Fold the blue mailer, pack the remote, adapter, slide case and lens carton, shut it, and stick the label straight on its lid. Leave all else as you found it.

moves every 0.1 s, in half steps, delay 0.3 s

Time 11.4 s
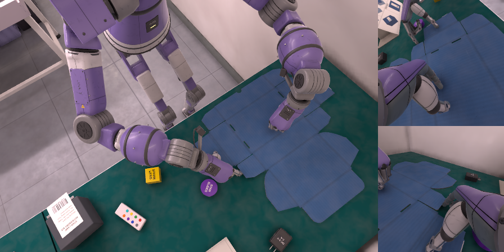C567 R511703297530589535575501433065t515492624i514598625m506544575r490540566e408664321 L558701334521595522564469570020t515479624i516432624m506457574r490460566e556649411

R518476515499490494500i506494502 Li498483502
R528470521497488495500 Li498482502
R537464530495488496500
R546468534490486506500i503501500 Li498481501
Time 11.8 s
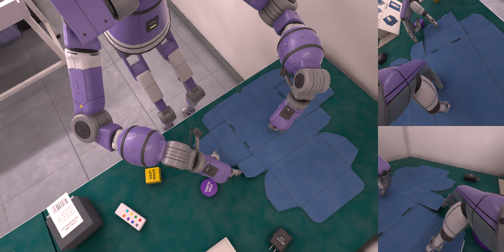C567 R511701297535586537574499433062t515492624i516594626m506544575r490540566e406664321 L558701334521595522564469570020t515479624i516431625m506457574r490460566e556649411

R543470524481488515500i496509498 Li498481501
R549476526474486528500i495510497 Li498481501
R552480528468486541500i496507498
R554490527464484547500 Li498480500
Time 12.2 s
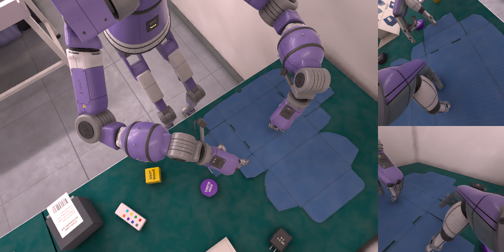C567 R518694302533588534578495438060t515492624i521590628m506544575r490540566e411664320 L558701335521595522564470570021t515479624i515430625m506457574r490460566e556649411

R551502526466484546500
R541514521480484530500e577470503 Li498479500
R534522516492486511500
R526530510498492501500 Li498479501
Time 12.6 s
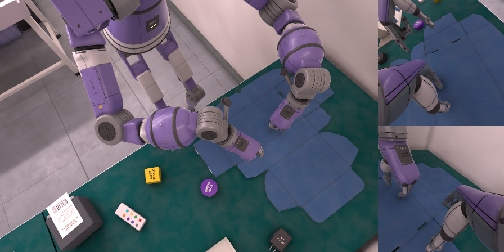C567 R527690308505599514585504448065t515492624i516601625m506544575r490540566e431658317 L558701335521595522564470570021t515479624i515430625m506457574r490460566e556649411

R519532510
R514528508
R509524504 Li497478500
R505514502
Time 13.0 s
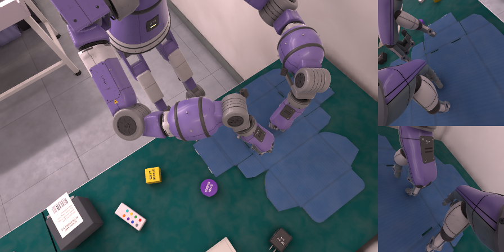C567 R534695311490599504589511455065t515492624i515601625m506544575r490540566e443655318 L558701335521595522564470570021t515479624i515429625m506457574r490460566e556649411

Li497477500
hold
R501502497
Li497476500
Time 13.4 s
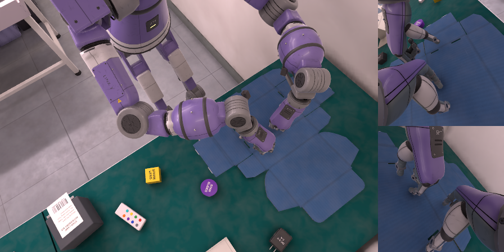C567 R536699313491599504589510455065t515492624i515601625m506544575r490540566e444656320 L558701335521595522564470570021t515479624i515429625m506457574r490460566e556649411

hold
R503502496
Li497475500
R503502496
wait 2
R493474499500492500500 Li498475499
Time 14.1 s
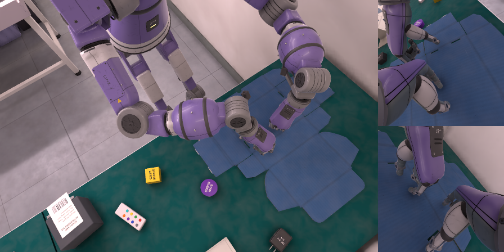C567 R536700313491599504589510455065t515492624i515601625m506544575r490540566e444656320 L558701335521595522564470570022t515479624i515429625m506457574r490460566e556649411

R482448505500484500500
R468434516500478500500
R455430530502470499500 Li497475500
R438444553502464499500e446486473
R425460576502460499500
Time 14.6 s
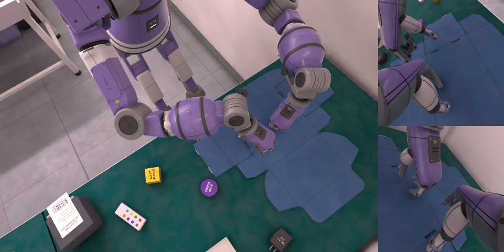C567 R535694313491600503591510460065t515492624i515601625m506544575r490540566e442655318 L558701335521595522564470570022t515479624i515428625m506457574r490460566e556649411

R423476591502456499500
R431490598503456501500 Li497474499
R449512606503456505500
R467530610505458509500
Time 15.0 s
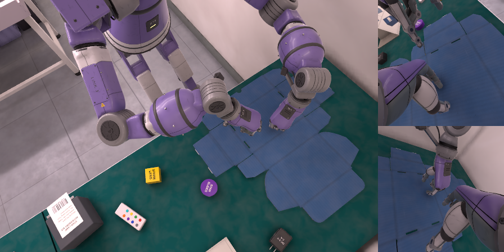C567 R524682322492600501598508481065t515492624i515601625m506544575r490540566e431652313 L558701335521595522564470570022t515479624i515428625m506457574r490460566e556649411

R479544610507460512500
R485548597507464512500
R491560567511474512500 Li497474499
R498566529515486510500
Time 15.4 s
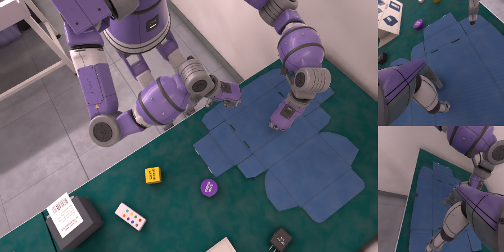C567 R509683348490600499598510518065t515492624i515601625m506544575r490540566e426656314 L558701335521595522564469570022t515479624i515428625m506457574r490460566e556649411

R501558506514496508500 Li497474499
R502544499510500506500
R503524496 Li497473498
hold
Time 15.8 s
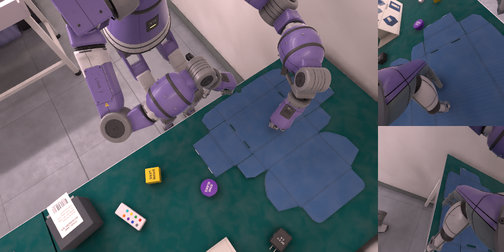C567 R506695363482598503591516537065t515492624i515601625m506544575r490540566e429662319 L558701335521595522564470570022t515479624i515428625m506457574r490460566e556649411

R501502497
hold
R501496497
R501472497 Li497474500
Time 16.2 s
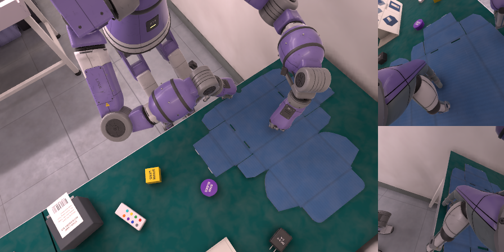C567 R506701363479597507591517538065t515492624i515601625m506544575r490540566e428663321 L559701335521595522564469570022t515479624i515428625m506457574r490460566e556649411

R502444495e514476481
R501424490500504500500e520466475
R502424478499508503500 Li497475499
R502450446497522502500
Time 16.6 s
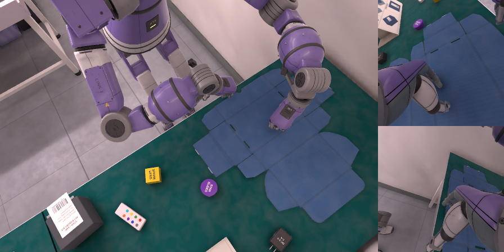C567 R506696363479598508591517538065t515492624i515601625m506544575r490540566e428663320 L559701335521595522564469570022t515479624i515428625m506457574r490460566e556649411

R503482416494538501500
R502498396491546500500 Li497475500
R501504387489550501500
R504508388489550501500 Li497475500
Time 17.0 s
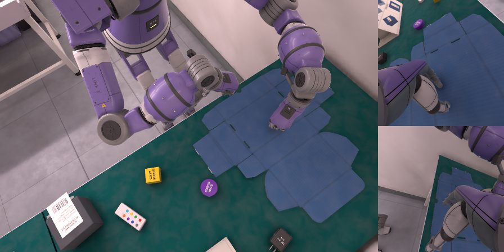C567 R507683355480598508595518526065t515492624i515601625m506544575r490540566e430656315 L559701335521595522564470570022t515479624i515428625m506457574r490460566e556649411

R504508388489548501500
R503508386489550501500
R502506389489550501500
R504506388488550500500
